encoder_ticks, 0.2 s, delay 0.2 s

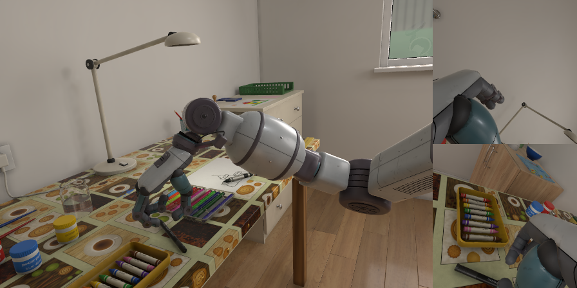R joints 70 40 -23 113 67 -86 -14, 704 -186 37, -1 0 -100, 57 82 0, 13, tips 24 35 133, 26 82 135, 8 54 93. L joints 53 33 5 126 85 -46 49, 672 163 320, 10 -99 -7, -95 -7 -31, 119, tips 21 13 152, 30 -130 154, 6 -130 154. Torso joints 283. Camera 282 241 376, 52 -81 -27, -85 -52 -8
2842,2506,1783,3332,2809,1071,1887,13,24,35,133,26,82,135,8,54,93,2650,2420,2106,3484,3010,1522,2608,119,21,13,152,30,-130,154,6,-130,154,283

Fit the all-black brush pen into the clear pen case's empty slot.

2818,2510,1784,3334,2794,1092,1886,13,24,34,133,26,82,135,8,55,93,2650,2420,2106,3484,3010,1522,2608,119,21,13,152,30,-130,154,6,-130,154,283
